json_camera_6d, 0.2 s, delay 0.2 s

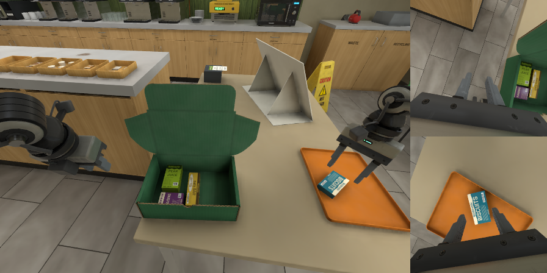R 390 95 490, -16 82 55, -58 -53 63, 60. L -267 74 436, 2 47 88, 100 2 -3, 32. Base. Head 0 40. Camera 1240, 0 -77 -64
{"right": {"position": [0.390, 0.095, 0.490], "rotation": [-0.802, 0.218, -0.556, -0.576, -0.526, 0.625], "gripper": 0.060}, "left": {"position": [-0.267, 0.074, 0.436], "rotation": [0.031, -0.883, 0.468, 0.999, 0.020, -0.028], "gripper": 0.032}, "base": [0.000, 0.000, 0.000], "head": [0.001, 0.697]}

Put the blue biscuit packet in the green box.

{"right": {"position": [0.390, 0.133, 0.523], "rotation": [-0.803, 0.217, -0.555, -0.575, -0.524, 0.628], "gripper": 0.056}, "left": {"position": [-0.267, 0.074, 0.436], "rotation": [0.031, -0.883, 0.468, 0.999, 0.020, -0.028], "gripper": 0.032}, "base": [0.000, 0.000, 0.000], "head": [0.001, 0.697]}
